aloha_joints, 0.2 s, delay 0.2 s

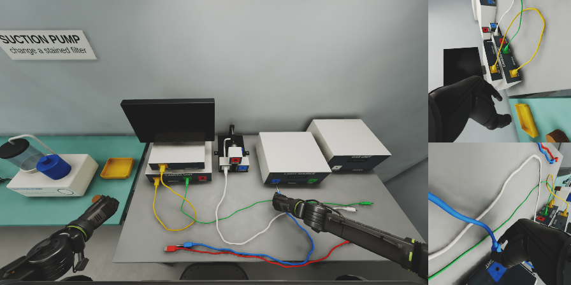R joints 8 63 -59 104 4 -17 -38, 407 -286 892, 76 -26 -59, -1 91 -42, 4, tips 13 28 104, 13 52 105, 6 38 53, -8 36 47, -18 35 42. L joints -66 61 15 132 -35 -26 26, 327 367 1023, 58 50 -64, -65 76 0, 18, tips 13 -18 105, 13 -61 105, 5 -36 62, -8 -34 56, -18 -33 50. Torso joints 923. Base. Head 0 50. Camera 128 0 1590, 65 0 -76, 0 -100 0
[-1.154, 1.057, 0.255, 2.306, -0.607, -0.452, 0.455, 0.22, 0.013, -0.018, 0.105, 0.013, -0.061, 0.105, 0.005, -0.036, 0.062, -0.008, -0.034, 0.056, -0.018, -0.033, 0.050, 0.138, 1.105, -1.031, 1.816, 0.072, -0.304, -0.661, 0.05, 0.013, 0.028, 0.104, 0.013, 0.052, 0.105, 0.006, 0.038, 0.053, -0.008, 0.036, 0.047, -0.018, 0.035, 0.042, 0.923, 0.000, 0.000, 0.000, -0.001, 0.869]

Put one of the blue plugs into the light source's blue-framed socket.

[-1.156, 1.056, 0.256, 2.306, -0.608, -0.451, 0.454, 0.22, 0.013, -0.018, 0.105, 0.013, -0.061, 0.105, 0.005, -0.037, 0.062, -0.008, -0.034, 0.055, -0.017, -0.033, 0.050, 0.478, 1.124, -1.325, 1.790, 0.486, -0.395, -0.851, 0.00, 0.014, 0.042, 0.099, 0.015, 0.038, 0.100, 0.006, 0.038, 0.053, -0.009, 0.035, 0.047, -0.018, 0.035, 0.042, 0.923, 0.000, 0.000, 0.000, 0.000, 0.869]
